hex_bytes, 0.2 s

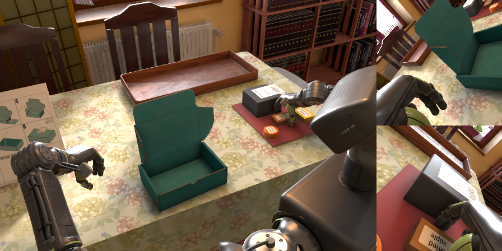R 343 761 1094, -5 99 15, -31 -16 94, 71, tips 15 4 124, 24 90 126, 7 89 125, -10 40 66, -21 39 59. L -278 616 636, 6 99 16, -30 17 -94, 28, tips 15 -26 124, 24 -69 125, 6 -68 125, -10 -40 66, -21 -39 59. Base. Camera 1544, -3 58 81, 100 5 0

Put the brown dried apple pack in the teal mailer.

8087F88048008008005337FF84D7FF8007CA8008007BE8008008008008008008008028087FD800800800B4D800800800800800800800800800800800800800800800800800800
